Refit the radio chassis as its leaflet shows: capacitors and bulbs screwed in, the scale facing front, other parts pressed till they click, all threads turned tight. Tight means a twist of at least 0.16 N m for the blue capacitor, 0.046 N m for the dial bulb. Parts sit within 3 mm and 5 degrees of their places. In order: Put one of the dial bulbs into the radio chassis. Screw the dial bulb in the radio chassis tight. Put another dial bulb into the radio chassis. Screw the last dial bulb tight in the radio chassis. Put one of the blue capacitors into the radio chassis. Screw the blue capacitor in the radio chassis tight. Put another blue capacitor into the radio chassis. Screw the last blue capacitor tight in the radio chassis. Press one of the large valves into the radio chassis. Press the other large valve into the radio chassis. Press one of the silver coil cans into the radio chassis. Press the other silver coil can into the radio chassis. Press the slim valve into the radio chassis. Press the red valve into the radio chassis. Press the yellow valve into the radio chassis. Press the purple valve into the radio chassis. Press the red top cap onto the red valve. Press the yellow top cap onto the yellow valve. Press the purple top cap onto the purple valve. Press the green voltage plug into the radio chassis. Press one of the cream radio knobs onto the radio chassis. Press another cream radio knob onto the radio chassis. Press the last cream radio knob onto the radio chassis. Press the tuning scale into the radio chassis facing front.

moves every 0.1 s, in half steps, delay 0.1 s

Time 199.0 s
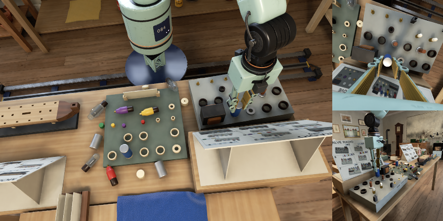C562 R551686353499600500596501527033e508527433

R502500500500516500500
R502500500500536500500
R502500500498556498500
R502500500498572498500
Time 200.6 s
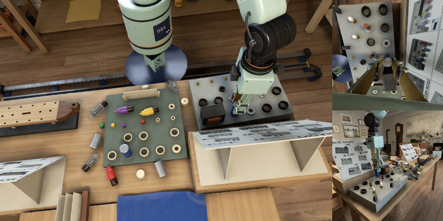C562 R551686353499600500486500401033e508527433

R502500500498582498500
R502500500498580500500
R502500500498580500500
R502500500498582500500
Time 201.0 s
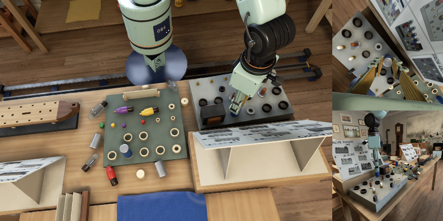C562 R551686353499600501432500427033e508527433

R502500500498582500500
R502500500498580500500
R502500500498580500500
R502500498498580500500
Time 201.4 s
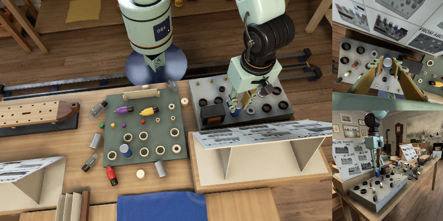C562 R551686353500600500402500480033e508527433

R502500498498582500500
R502500498498582500500
R502500500498580500500
R502500498500580500500
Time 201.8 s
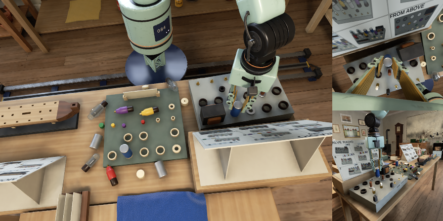C562 R551686353500600500408500539033e508527433

R502500498500580500500
R502500498500580500500
R502500500500580500500
R502500500498580500500
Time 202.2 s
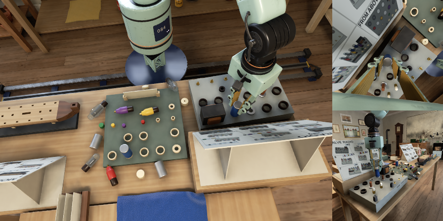C562 R551687353499600500447500585033e508527433

R502500500498580500500
R502500498500580498500
R500500498498580498500
R500500500498580498500
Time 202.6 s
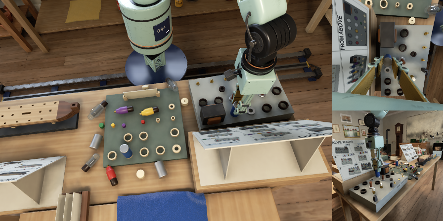C562 R551687353499600500498500600033e508527433

R502500500498580498500
R502500500498580498500
R502500500498568500500
R502500500498550500500
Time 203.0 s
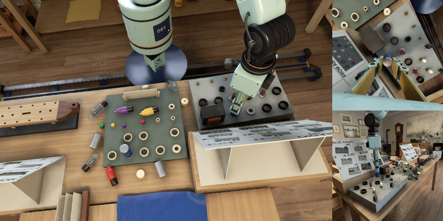C562 R551687353499600500561500579033e508527433

R502500500498530500500
hold
hold
R500500500500500500500
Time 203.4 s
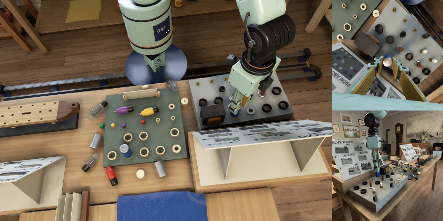C562 R551687353500600500575500566033e508527433

hold
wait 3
R500500500500500500510
hold
hold
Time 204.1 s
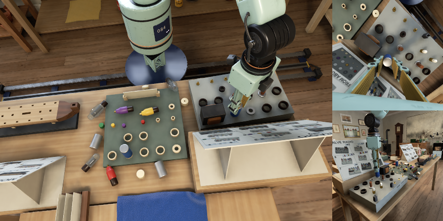C562 R551687353500600500575500566039e508527433

hold
R500500500500492500500
R502500500498476500500
R502500500498458500500
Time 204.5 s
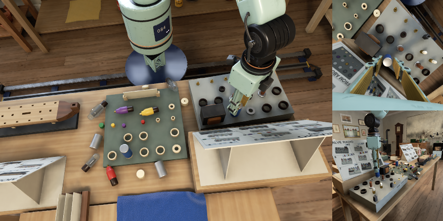C562 R551687353500600500572500569044e508527433

R500500502500438500500
R500500500500424500500
R500500500500420500500
R500500500500420502500
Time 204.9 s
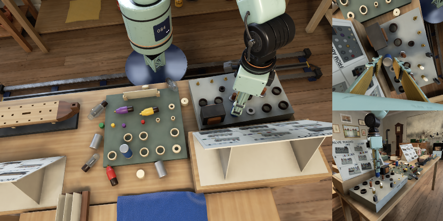C562 R551687353500600499530501595044e508527433

R500500500500420502500
R500500500502420500500
R500500500502420500500
R500500500500420500500
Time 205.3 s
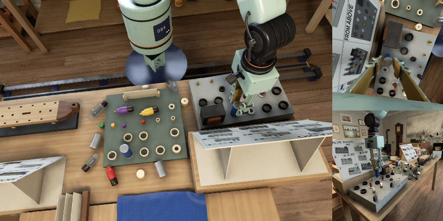C562 R551687353500600500469500595044e508527433

R500500500500420500500
R500500500500420500500
R500500500500430500500
R500498500500448502500
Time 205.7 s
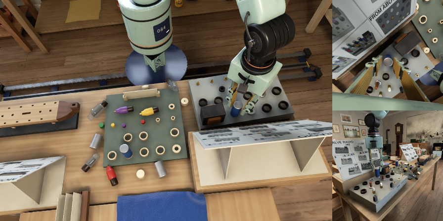C562 R551687353500600500424500566044e508527433

R500500498500466502482
hold
R500500500500498500500
hold
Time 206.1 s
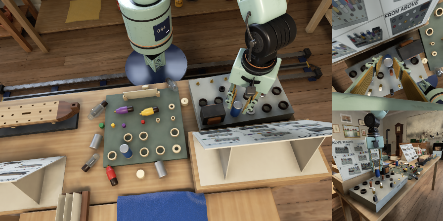C562 R551687353499600500409499542039e508527433

R502500500
hold
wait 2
R502500500500516498500
R502500500500534498500
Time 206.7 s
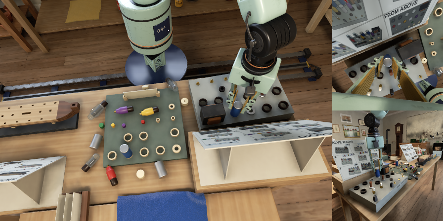C562 R551687353499600500409499542033e508527433

R502500500500556498500
R502500500498572498500
R502500500498580498500
R502500500498582498500
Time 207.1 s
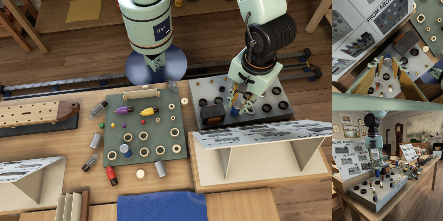C562 R551687353499600500432499574033e508527433

R502500500498582498500
R502500500498582498500
R502500500498582498500
R502500500498582498500
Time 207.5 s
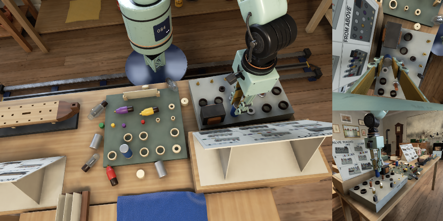C562 R551687353498600500487499599033e509527433

R502500500498582498500
R502500500498574498500
R502500500498558498500
R500500500498544500500
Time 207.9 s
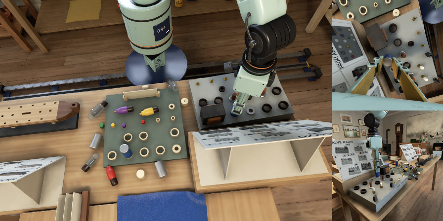C562 R551687353499600500544500590035e508527433

R500500502500534500500
R500500502500530500500
R500500502500530500500
R500500502500526500500
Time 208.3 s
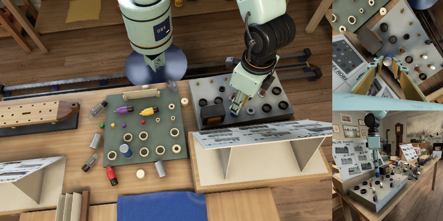C562 R551687353500600499566501575034e508527433

hold
hold
R500500502500502500511
hold
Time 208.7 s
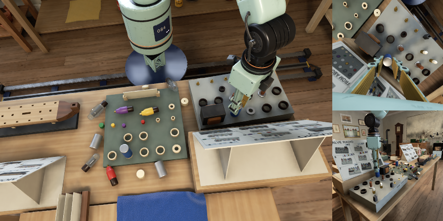C562 R551687353499600499573501568034e508527433

hold
hold
hold
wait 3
R500502498
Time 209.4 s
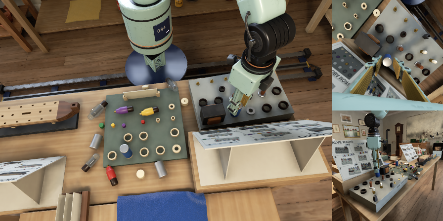C562 R551687353499600499574501567045e508527433

hold
hold
hold
R500490500
